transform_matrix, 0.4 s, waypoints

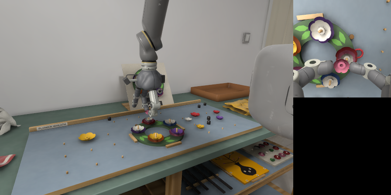R 603 -54 81, 1 0 -100, 95 -31 1, 28, tips 0 -28 158, 30 112 168, 0 24 160, -30 112 168. Base. Camera 79 352 327, 77 -58 -27, -60 -80 0
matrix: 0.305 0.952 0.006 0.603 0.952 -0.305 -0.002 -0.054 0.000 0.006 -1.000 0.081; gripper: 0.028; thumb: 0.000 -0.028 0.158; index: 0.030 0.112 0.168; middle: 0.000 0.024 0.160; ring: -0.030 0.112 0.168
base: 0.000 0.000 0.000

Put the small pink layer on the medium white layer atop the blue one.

matrix: 0.607 0.795 -0.001 0.555 0.795 -0.607 -0.002 -0.118 -0.002 0.000 -1.000 0.073; gripper: 0.014; thumb: 0.000 -0.026 0.157; index: 0.030 0.115 0.165; middle: 0.000 0.020 0.159; ring: -0.030 0.115 0.165
base: 0.000 0.000 -0.001
